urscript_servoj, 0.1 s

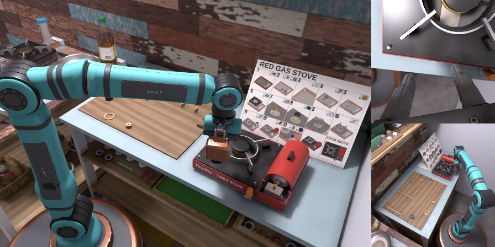R joints 43 -4 102 0 82 104, 466 -384 142, 0 0 -100, 53 -85 0, 50. Camera -112 -799 830, 55 54 -64, 70 -71 0
servoj([0.7588, -0.0660, 1.7716, -0.0024, 1.4317, 1.8220])
rq_move(140)

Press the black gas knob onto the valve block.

servoj([0.6373, -0.1560, 1.8761, 0.0064, 1.4184, 1.6933])
